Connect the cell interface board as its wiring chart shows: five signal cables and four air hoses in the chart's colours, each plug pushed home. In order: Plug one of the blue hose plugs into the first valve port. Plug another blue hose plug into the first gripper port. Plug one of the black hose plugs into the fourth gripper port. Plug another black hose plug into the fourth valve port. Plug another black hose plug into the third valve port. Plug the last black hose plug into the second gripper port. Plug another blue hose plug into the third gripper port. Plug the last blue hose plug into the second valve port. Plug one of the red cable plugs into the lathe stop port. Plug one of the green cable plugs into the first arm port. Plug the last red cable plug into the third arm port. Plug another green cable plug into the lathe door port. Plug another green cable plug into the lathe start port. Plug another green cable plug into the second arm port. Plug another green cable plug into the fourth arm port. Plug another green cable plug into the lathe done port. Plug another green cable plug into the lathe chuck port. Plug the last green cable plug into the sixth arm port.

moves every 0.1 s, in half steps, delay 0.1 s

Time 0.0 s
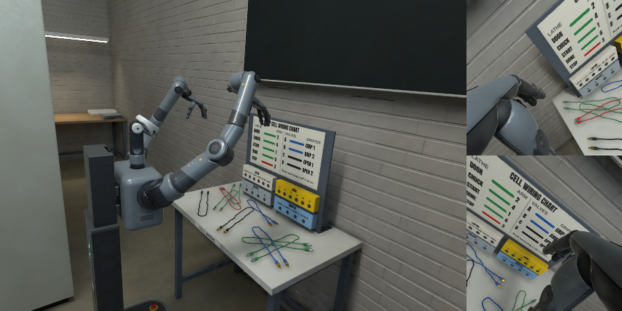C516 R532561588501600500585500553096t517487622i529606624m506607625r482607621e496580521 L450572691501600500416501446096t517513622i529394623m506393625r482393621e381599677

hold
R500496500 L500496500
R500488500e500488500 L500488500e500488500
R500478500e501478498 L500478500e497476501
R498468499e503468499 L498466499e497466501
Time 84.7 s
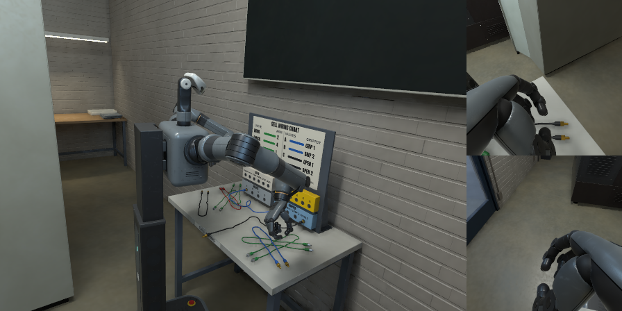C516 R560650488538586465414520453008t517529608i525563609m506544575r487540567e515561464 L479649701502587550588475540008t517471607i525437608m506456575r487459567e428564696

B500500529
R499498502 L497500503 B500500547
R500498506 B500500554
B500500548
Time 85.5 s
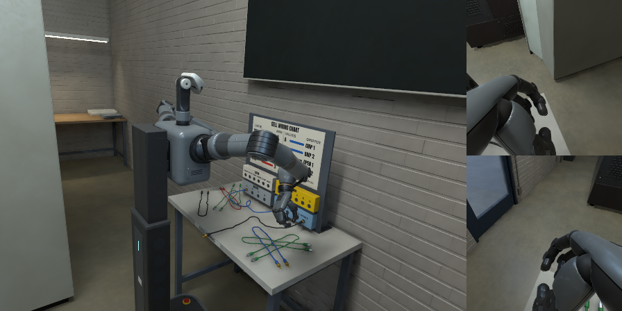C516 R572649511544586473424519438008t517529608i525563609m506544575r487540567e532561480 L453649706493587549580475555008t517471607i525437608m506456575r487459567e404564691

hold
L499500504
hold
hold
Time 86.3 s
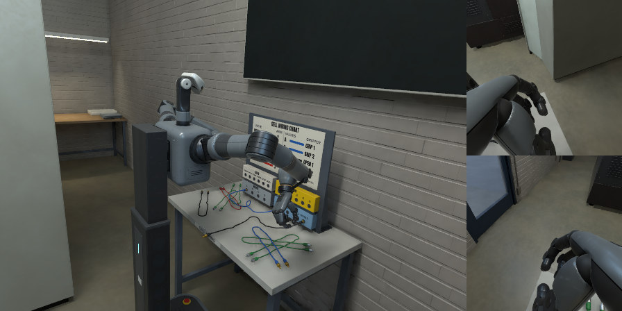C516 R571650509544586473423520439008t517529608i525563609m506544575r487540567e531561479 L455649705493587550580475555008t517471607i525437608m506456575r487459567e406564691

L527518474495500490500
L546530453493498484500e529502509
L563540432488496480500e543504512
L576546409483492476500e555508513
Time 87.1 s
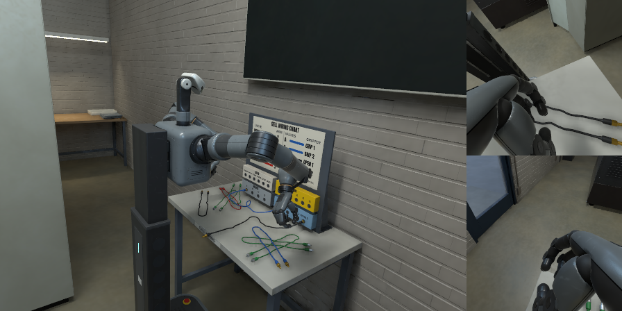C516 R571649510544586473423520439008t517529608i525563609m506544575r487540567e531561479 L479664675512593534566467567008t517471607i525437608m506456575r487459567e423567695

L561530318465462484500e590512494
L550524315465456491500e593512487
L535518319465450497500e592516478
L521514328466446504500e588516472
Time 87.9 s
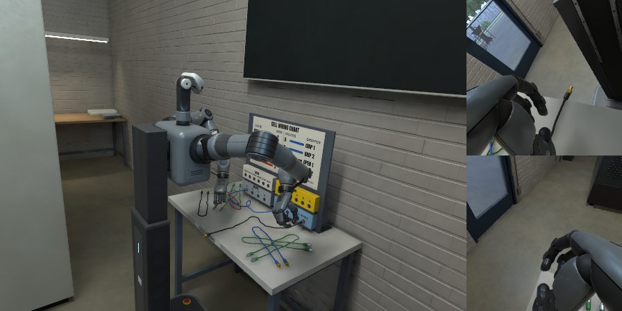C516 R571649510544586473423520439008t517529608i525563609m506544575r487540567e531561479 L495675601504600500502500600008t517471607i525437609m506456575r487459567e465572685

L486524424493450519500
L485526445496456516500
L483526459499460513500
L487522472503466510500
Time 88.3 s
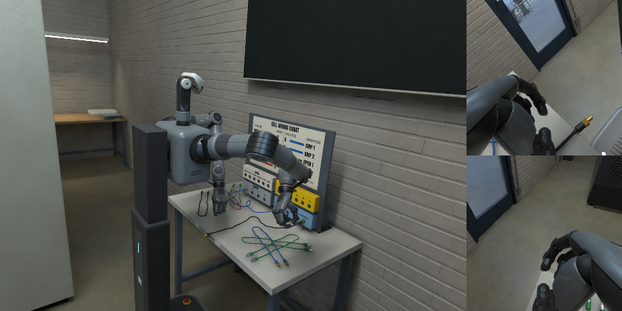C516 R571650510544586473423520439008t517529608i525563609m506544575r487540567e532561479 L492680584491599494465503594008t517471607i525437609m506456575r487459567e478574674

L489518483503476508500
L491514490502484505500
L494508493502490501500
hold
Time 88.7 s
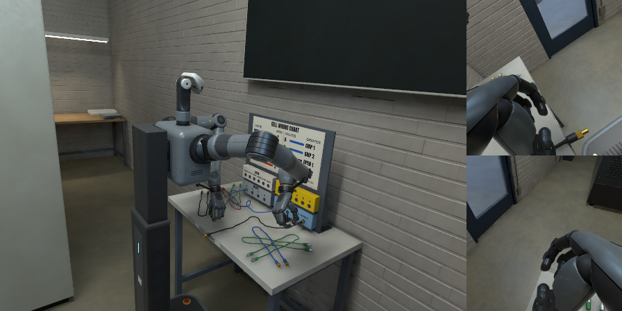C516 R571650510544586473423520439008t517529608i525563609m506544575r487540567e532561479 L490684579486599493447498585008t517471607i525437609m506456575r487459567e484576668

hold
L499500502500500500500
hold
L500504500t500503500i500496500
L500518500t500504500
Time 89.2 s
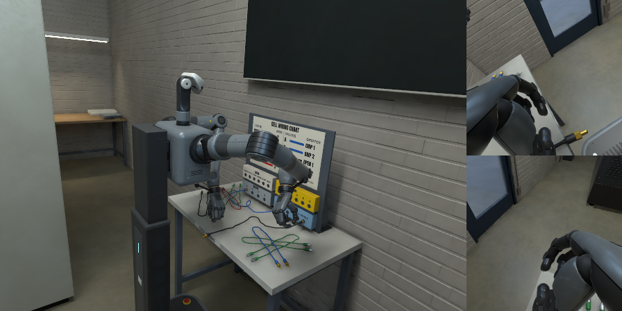C516 R571649510544586473423520439008t517529608i525563609m506544575r487540567e532561479 L489685579486599493445498584008t517471607i525437609m506456575r487459567e485576667

L502532501
L501538503499500502500
L499538502
L500524500
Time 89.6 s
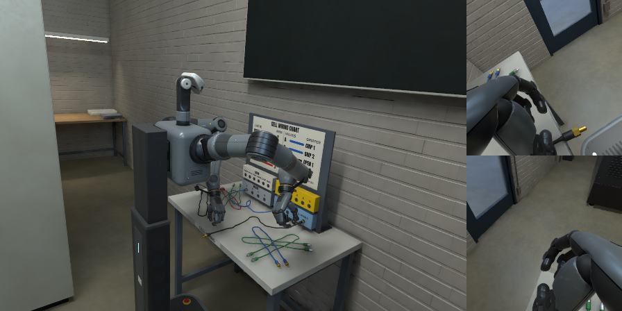C516 R571649510544586473423520439008t517529608i525563609m506544575r487540567e531561479 L490691579485599493445498584013t517474607i526433609m506456575r487459567e484582668

hold
hold
hold
hold
L488524498500502500500
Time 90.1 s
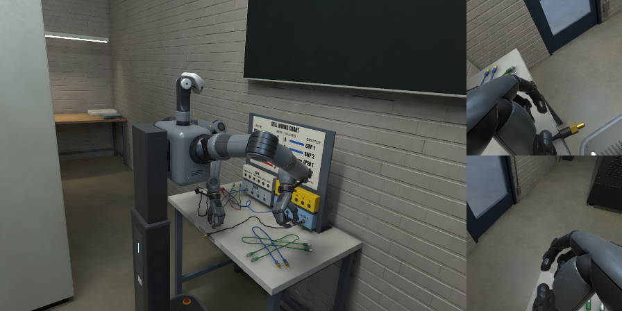C516 R571649510544586473423520439008t517529608i525563609m506544575r487540567e532561479 L490694579485599493445498584013t517474607i526433609m506456575r487459567e484585668

L478548496500506500500
L480552497
L488542498500504500500e493542495
L493536497e496534494
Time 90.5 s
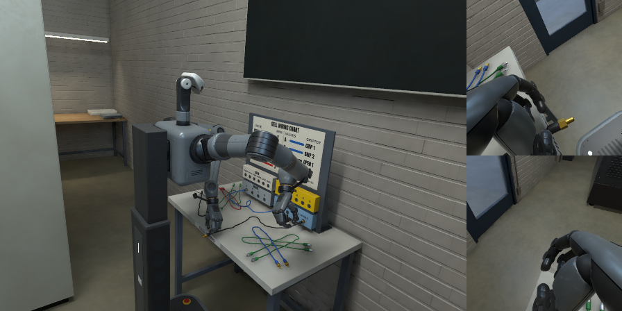C516 R571649510544586473423520439008t517529608i525563609m506544575r487540567e532561479 L486702579485599494447498585013t517474607i526433609m506456575r487459567e483593667

L498530499e495528496
L500518500e494520500
Le498506499
L501504503
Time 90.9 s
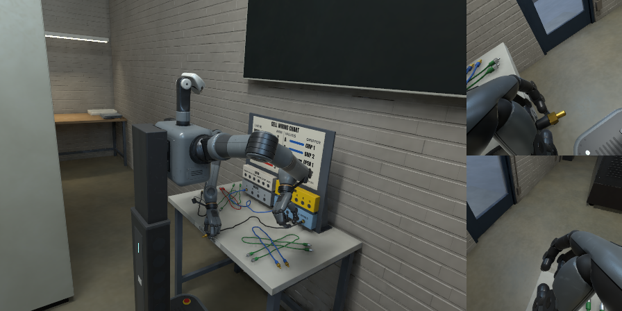C516 R571649510544586473423520439008t517529608i525563609m506544575r487540567e531561479 L485707578485599494448497586013t518475607i526433609m506456575r487459567e482599667

hold
Lt499498501i500502501
Lt499496501i500504501
Li500505500
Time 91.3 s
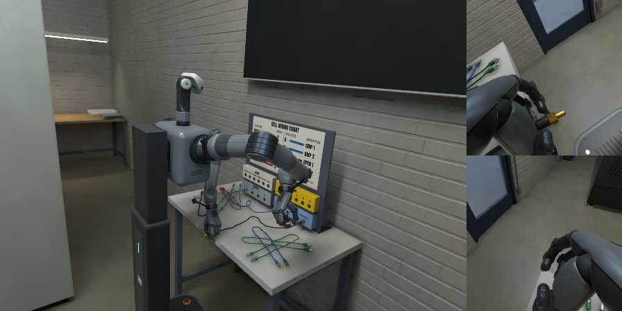C516 R571649510544586473423520439008t517529608i525563609m506544575r487540567e531561479 L485708578485599494448497586013t518474607i526433609m506456575r487459567e482599666

L503504503t499496500i500506500
Li500506500
Li500505500
Lt498497500i499506500
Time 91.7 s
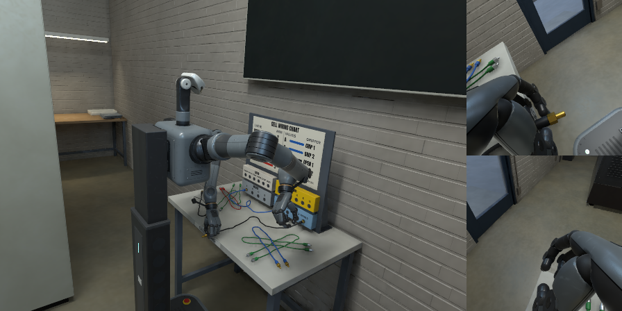C516 R571649510544586473423520439008t517529608i525563609m506544575r487540567e531561479 L485708579485599494448497586006t519471608i525440609m506456575r487459567e482599666

Lt498496500i499506500
Lt499497498i500503498
Lt500490495i499509493m500500498r500500498
Lt501483490i499515488m500500497r500500497
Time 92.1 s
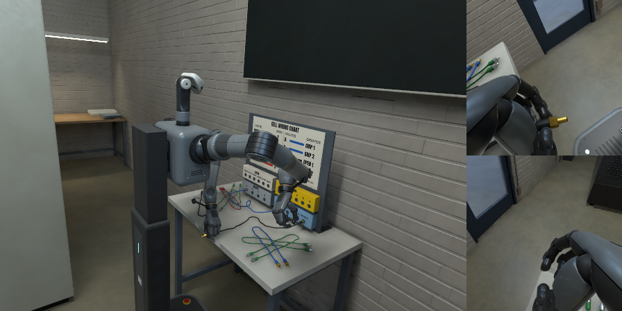C516 R571649510544586473423520439008t517529608i525563609m506544575r487540567e531561479 L485708579485599494448497586004t519471609i525444610m506456575r487459567e482599666

Lt502481490i499516488m500500497r500500497
L506500502t502480490i499517489m500500497r500500497
Lt502481491m500500497r500500497
Lm500500497r500500497
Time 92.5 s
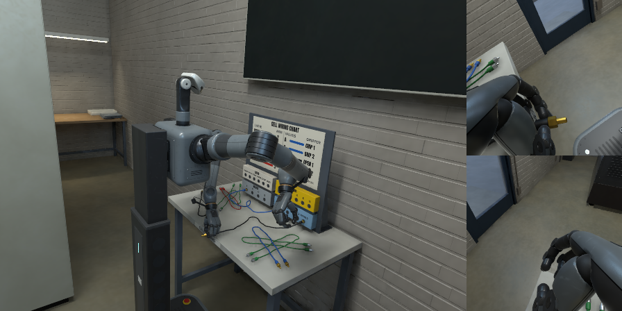C516 R571649510544586473423520439008t517529608i525563609m506544575r487540567e531561479 L485708579485599494448497586001t518468606i525446608m506456571r487459563e482599666

Lt503482492i499516489m500500497r500500497
hold
Lm500500497r500499497
hold
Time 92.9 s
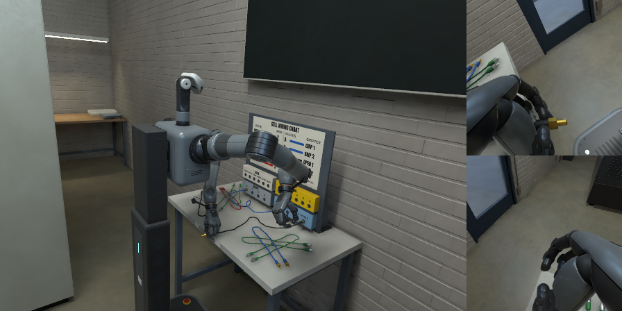C516 R571649510544586473423520439008t517529608i525563609m506544575r487540567e531561479 L485708579485599494448497586000t517468607i525446608m506456567r487459559e482599667

hold
Lt504482491m500499498r500499499
hold
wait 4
L506482502
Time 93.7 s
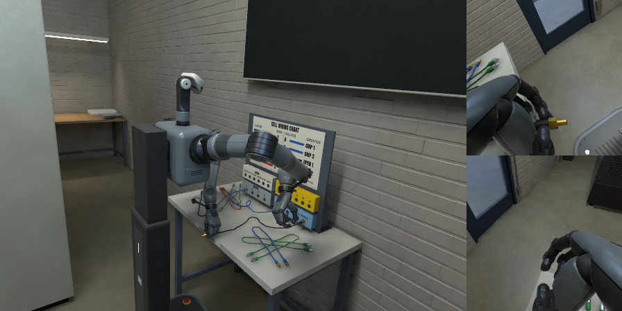C516 R571649510544586473423520439008t517529608i525563609m506544575r487540567e531561479 L485708579485599494448497586001t517468607i525446608m506455564r486457557e482599667

L507458505
L505436504
L502422501t504486493i499513491m500500499e513424499
L500416500t504490496i499509494r500499499e512414496
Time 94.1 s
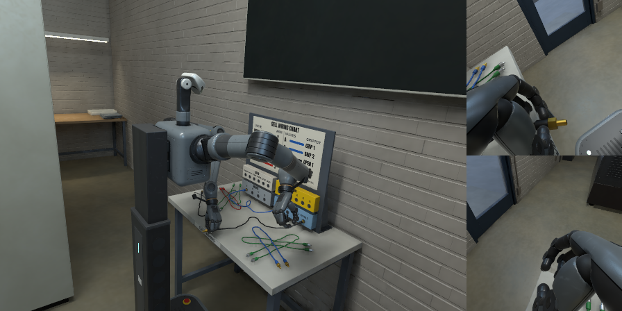C516 R572650510544586473423520439008t517529608i525563609m506544575r487540567e531561479 L486700579485599494448497586001t516468607i525446609m506455564r486457557e483591668

L501414503500502500500e501412503
L506412507500506500500t504488495i499511493e492408503
L511410511499512502500t504486493i499513491
L514406518500520504500t504484492i499515490
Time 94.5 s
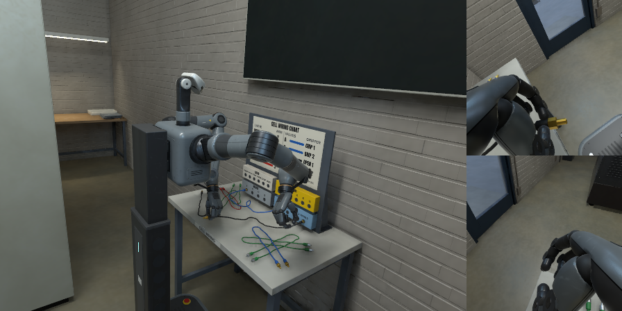C516 R571650510544586473423520439008t517529608i525563609m506544575r487540567e531561479 L486681580485599494450498587001t517468607i525446609m506455563r486456556e484572668

L522404526500530504500t505482491i499516489
L529404535500540506500t505481490i499517487
L535404543499546508500
L539406549501550509500
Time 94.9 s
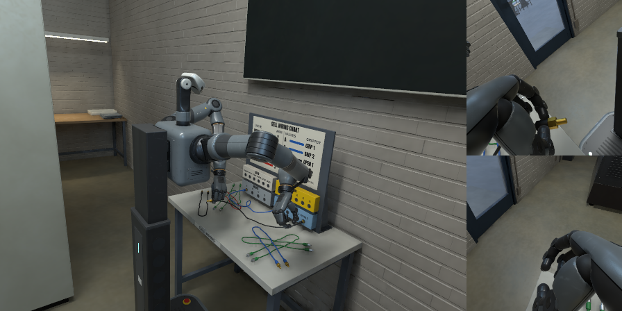C516 R571649510544586473423520439008t517529608i525563609m506544575r487540567e531561479 L491660585482598498470496595001t517468607i525446609m506455563r486456556e475553671

L543410551501554509500
L543418549501556509500
L543426549503554510500
L541438550505554510500
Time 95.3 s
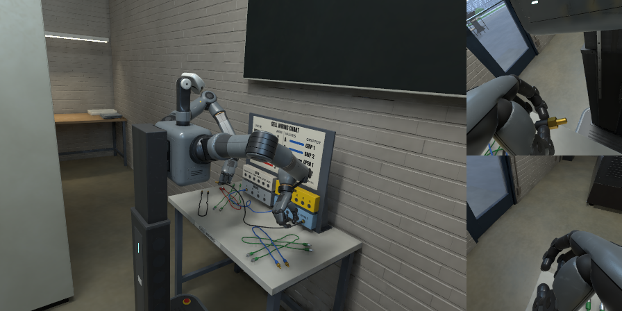C516 R571649510544586473423520439008t517529608i525563609m506544575r487540567e531561479 L499640596478597506509495599001t517468607i525446609m506455563r486456556e469545672

L541448550505554508500
L541460548503556508500
L540472547505556508500
L539484549506554507500
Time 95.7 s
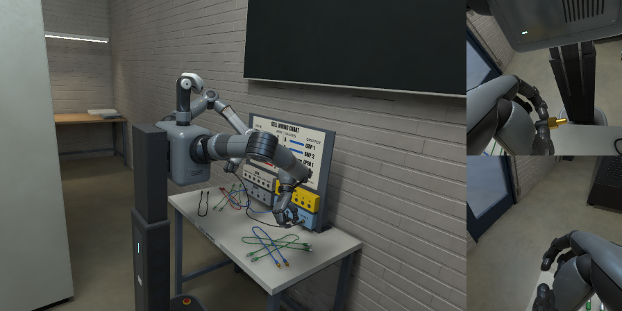C516 R571649510544586473423520439008t517529608i525563609m506544575r487540567e531561479 L507628607477596518548494588001t517468607i525446609m506455563r486456556e474543667

L539494549507554505500
L537506549507556505500
L537516549509556504500
L537528549509556504500
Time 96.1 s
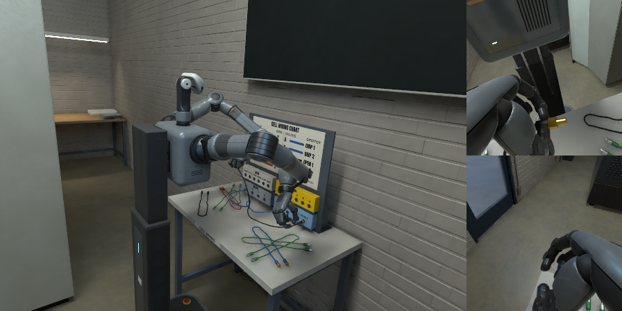C516 R571649510544586473423520439008t517529608i525563609m506544575r487540567e531561479 L515625618484594531579494561001t517468607i525446609m506455563r486456556e481545659

L537538549507556503500
L536550550508554501500
L534560550509554499500
L534572550507556498500
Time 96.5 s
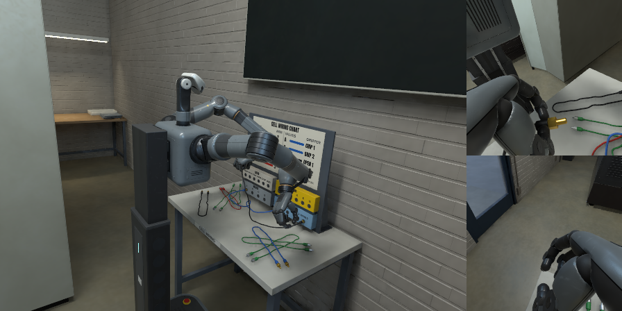C516 R571649510544586473423520439008t517529608i525563609m506544575r487540567e531561479 L524633628497592540597493524001t517468607i525446609m506455563r486456556e487550653

L534582552507556498500
L534592550507556498500
L534600550508556497500e517550496
L533604549506556496500e511568515
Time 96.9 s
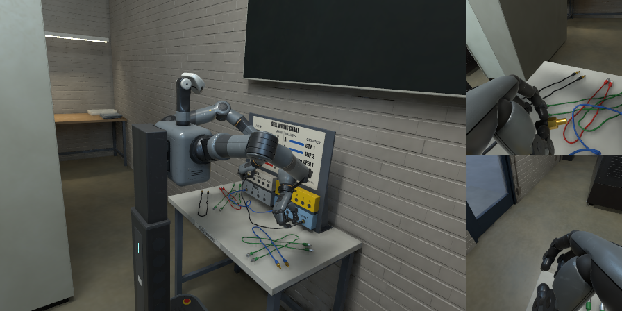C516 R571649510544586473423520439008t517529608i525563609m506544575r487540567e531561479 L532650639515589543598492483001t517468607i525446609m506455563r486456556e491557649

L533604549506554496500e506578524
L532600545505546498500e502584522
L532592538503536497500e502576511
L528584532503524497500e499568502
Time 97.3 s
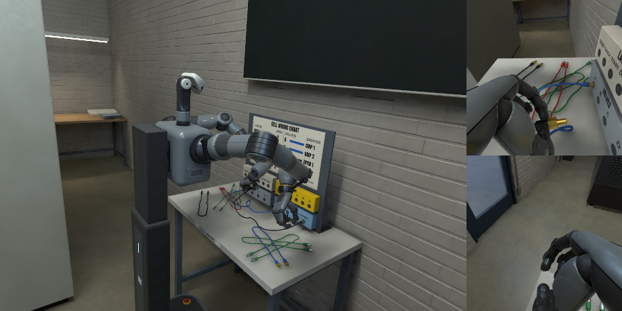C516 R571649510544586473423520439008t517529608i525563609m506544575r487540567e531561479 L540671650532587538585492448001t517468607i525446609m506455563r486456556e493573652

L529576526501514498500e498572499
L528570522501508498500e496572494
L524566520e498566482
L521556517
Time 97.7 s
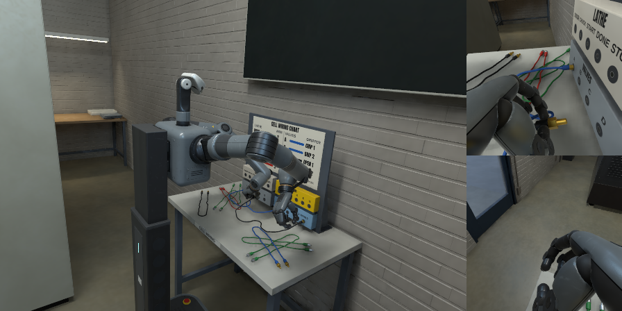C516 R571649510544586473423520439008t517529608i525563609m506544575r487540567e531561479 L547687656537586535578492438001t517468607i525446609m506455563r486456556e493588652

L517542511t507481490
L509524505
Lt506483491i499516488
Lt505487494i499512492
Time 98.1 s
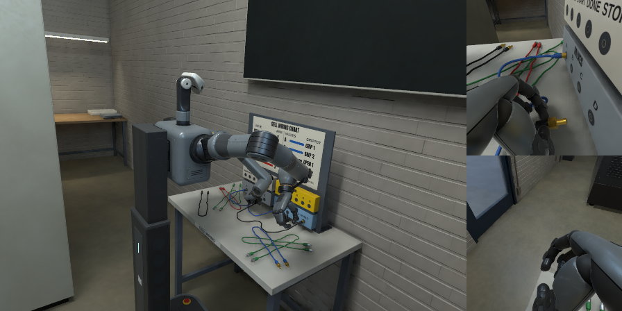C516 R571650510544586473423520439008t517529608i525563609m506544575r487540567e532561479 L551696659537586535578492438001t517468607i525446609m506455563r486456556e493597648

Lt505491496i499508494
hold
hold
Lt504491496
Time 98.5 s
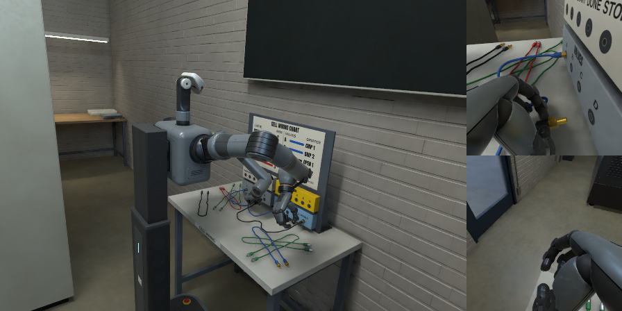C516 R571649510544586473423520439008t517529608i525563609m506544575r487540567e532561479 L551696659538586535578491438001t518468607i525445609m506455563r486456556e493597648

hold
L502500501
L511502511
L521504519502502501500
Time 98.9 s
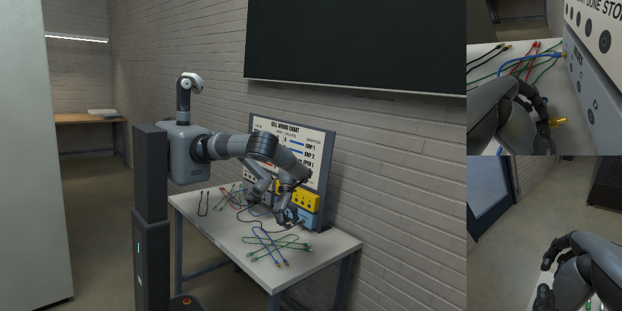C516 R571649510544586473423520439008t517529608i525563609m506544575r487540567e532561479 L551696659538586535578491438001t519468607i525445609m506455563r486456556e493597648

L526506523
L524504520502502501500
L521500517
L517498513501500498500
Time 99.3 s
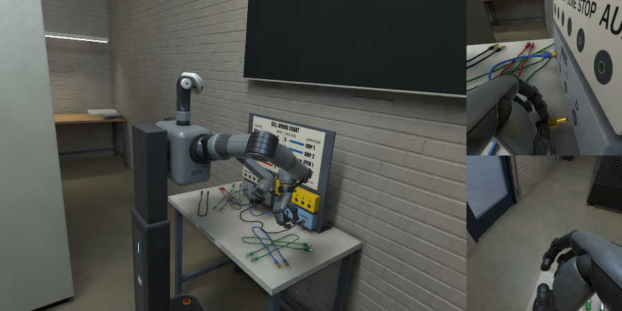C516 R571649510544586473423520439008t517529608i525563609m506544575r487540567e532561479 L556697664538586536577493437002t519468607i525445609m506455563r486456556e493601645

L510496508501496492500
L505494504501490487500
L505490504501488485500t503489495i499511493r500501501
L505486504500488483500t504487494i499513492
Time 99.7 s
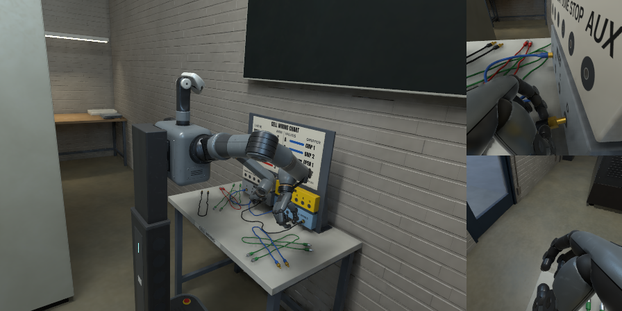C516 R571649510544586473423520439008t517529608i525563609m506544575r487540567e532561479 L558697665540584537579489439002t519468607i525445609m506455563r486456556e493602644

L504484506500486483500t505485493i499514491
L502484505499488485500t506483492i499516489
L502486505502492490500t504480490i499519488
Lt504479489i498520487
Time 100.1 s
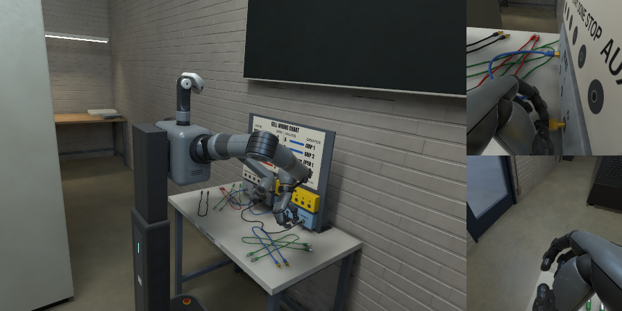C516 R571650510544586473423520439008t517529608i525563609m506544575r487540567e532561479 L558695665545579540582480447001t516468608i525446609m506455563r486457557e493600646

L503492503t505479488i498520486
Lt506478487
Lt506477487i498521485
hold
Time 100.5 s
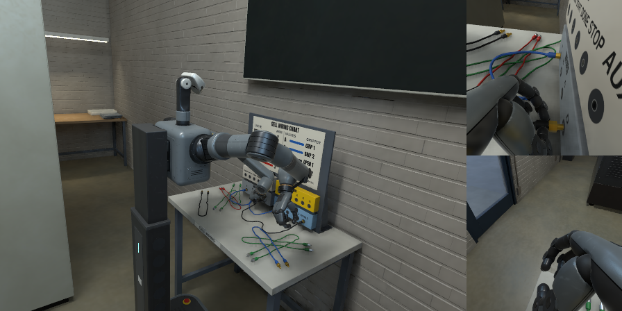C516 R571649510544586473423520439008t517529608i525563609m506544575r487540567e532561479 L558694666546579542583479448000t514467609i524447610m506455563r486457557e493599647

hold
L509496504
L516496508
R501500498 L518496509t507477486i499521483
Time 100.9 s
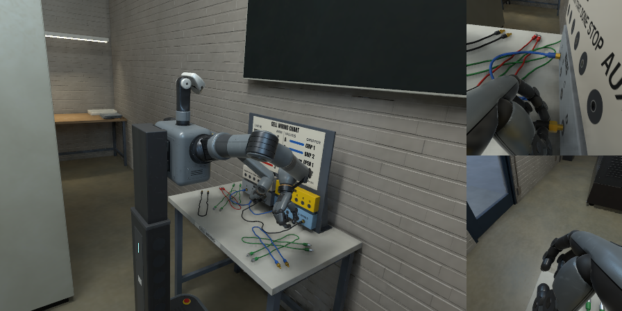C516 R571649510544586473423520439008t517529608i525563609m506544575r487540567e532561479 L559694666546578542583479448000t514467609i524447611m506455563r486457557e493600646

L520496510
L522496509
R502502501 L519496505
L519496505
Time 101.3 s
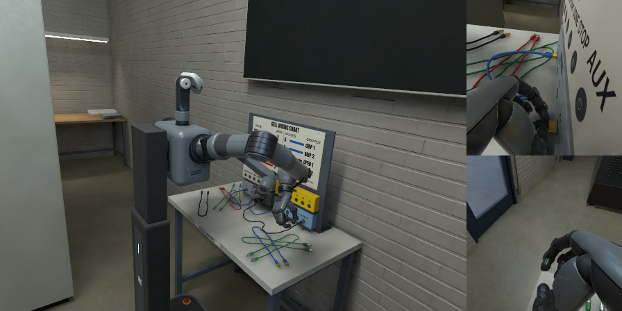C516 R571649509544586473423520439008t517529608i525563609m506544575r487540567e531561479 L560694667545579542583480449000t514467609i525446611m506455563r486457557e493602644

hold
L519496505501502498500
hold
L518498505
L509498504
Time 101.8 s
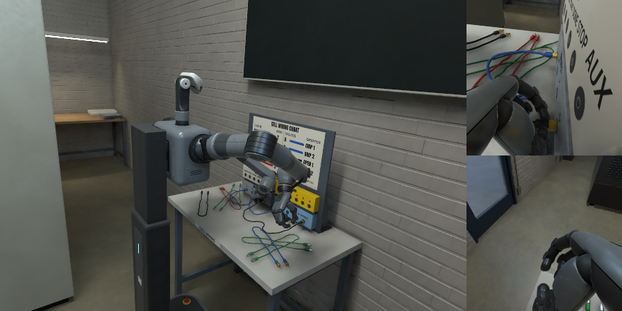C516 R571649510544586473423520439008t517529608i525563609m506544575r487540567e531561479 L560694667545579542583479449000t514466609i525445611m506455563r486457557e493602644

L504500501
L499500497
L495500496
R502500501 L494500498
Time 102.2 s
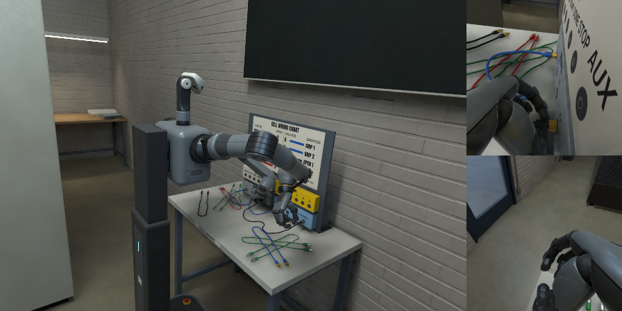C516 R571650509544586472423520439008t517529608i525563609m506544575r487540567e531561478 L560694667546578542583479448000t514466609i525446611m506455563r486457557e493601645

L495500496
hold
hold
R497498501 L495500496t506479488i499519485m500500501
Lt505489493i500509492m500501505r500501504
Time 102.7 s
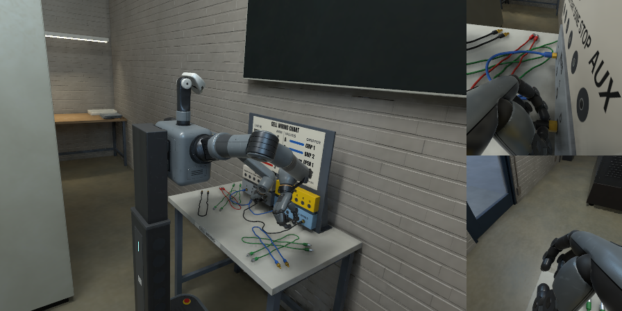C516 R572650510544586472423520439008t517529608i525563609m506544575r487540567e531561479 L560694667546578542583479448000t514467610i524446611m506455563r486457557e493600646

R498500499 Lt503500497i500495497m500503508r500500506
L495500496t503504498i501490498m500500507r500502508
Lt503504499i501490499m500500506r500502508
R498498499 Lt502503499m500499505r500501507
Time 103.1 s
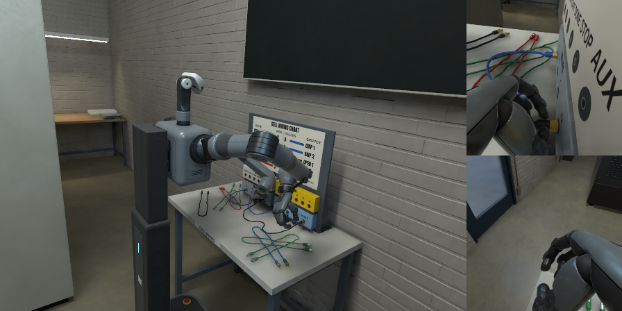C516 R571650510544586473423520439008t517529608i525563609m506544575r487540567e532561479 L560694667546578542583479448005t517469608i525440608m506457571r487459564e493600646

Li500498500
Lt499500500
Lt499500500i500501500
L500500500
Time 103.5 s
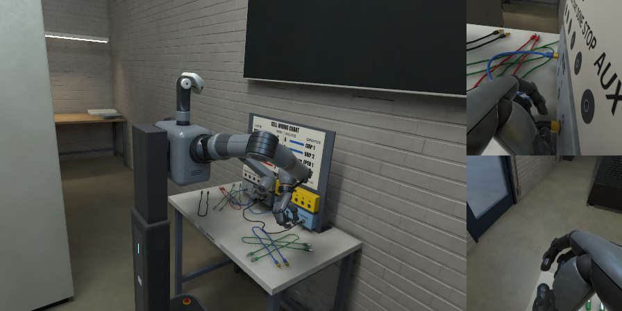C516 R571650510544586473423520439008t517529608i525563609m506544575r487540567e532561479 L559694667546578542583479448009t517471607i526436609m506456575r487460569e493600646

R498498499 L500498500r500500499
L500498500
R500500500 L498490499
L493478495
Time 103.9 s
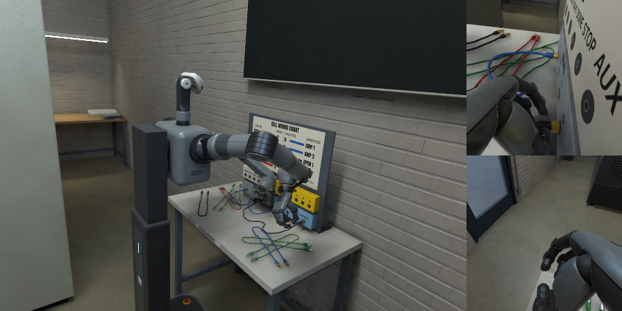C516 R571649510544586473423520439008t517529608i525563609m506544575r487540567e531561479 L559693666546578542583479448008t517471607i525436609m506456575r487460568e493600646

L483466487
L471454480r500500499
L455446468
L436448456499498502500
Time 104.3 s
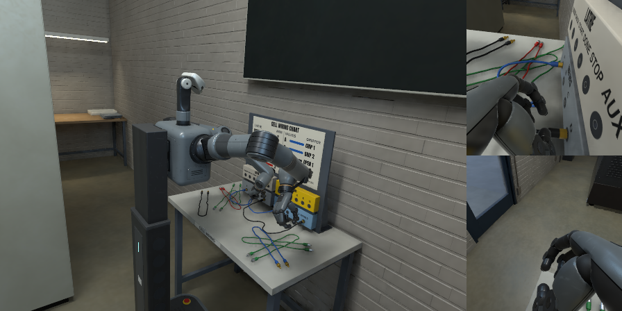C516 R571650510544586473423520439008t517529608i525563609m506544575r487540567e531561479 L555685663547578542582479448008t517471607i525437609m506456575r487460567e493591651

L419454467499494504500
L405460491495488507500
L398468519493482508500
L397474544491478512500
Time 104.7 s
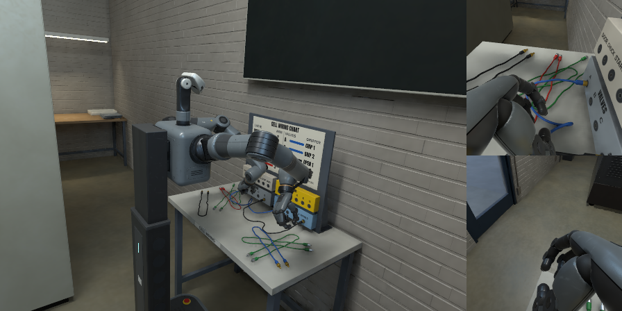C516 R571650509544586473423520439008t517529608i525563609m506544575r487540567e531561479 L536675658542580542586480453008t517471607i525437609m506456575r487460567e489577660

L398482559491476513500
L399488566491474513500
L401496569491474513500
L401502569489474513500e429484556
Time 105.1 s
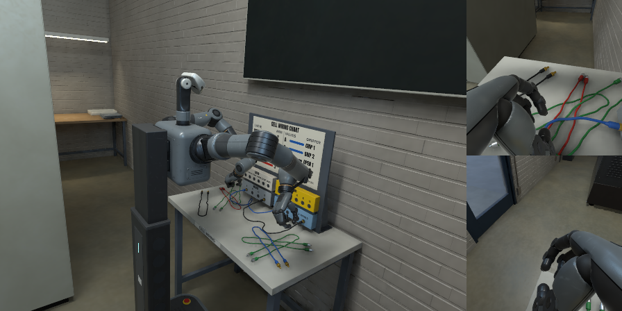C516 R571649510544586473423520439008t517529608i525563609m506544575r487540567e531561479 L514672670528586542594484470008t517471607i525437609m506456575r487460567e477570675

L402510572488474510500e430488548
L402516572488474510500e427496545
L404524570488474510500
R499500502 L405528568488474510500
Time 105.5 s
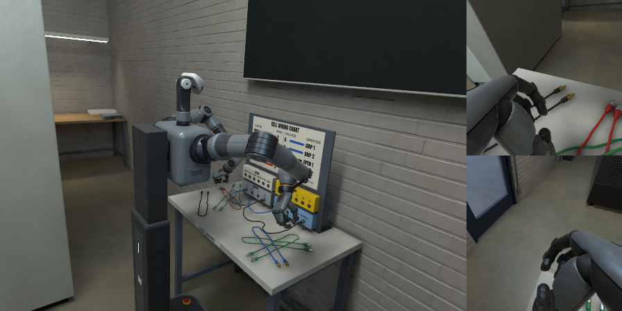C516 R571649510544586473423520439008t517529608i525563609m506544575r487540567e531561479 L492675686513591538599490489008t517471607i525437609m506456575r487460567e462567686

L413536565488478508500e430524531
L425548557491480507500e439540526
L446556541493486506500
L474556518
